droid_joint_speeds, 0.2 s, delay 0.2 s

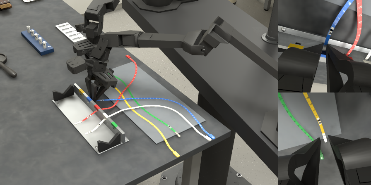R joints 43 51 56 0 74 124, 469 -92 36, 0 0 -100, 99 16 0, 16. L joints 44 59 41 -16 70 60, 539 74 37, 30 6 -95, -20 98 0, 6. Camera 842 1137 859, -32 -74 -59, -92 39 1

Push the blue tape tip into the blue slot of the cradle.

[0.00, 0.00, 0.00, 0.00, 0.00, 0.00, 0.75, 0.00, 0.00, 0.00, 0.00, 0.01, 0.00, 0.62]
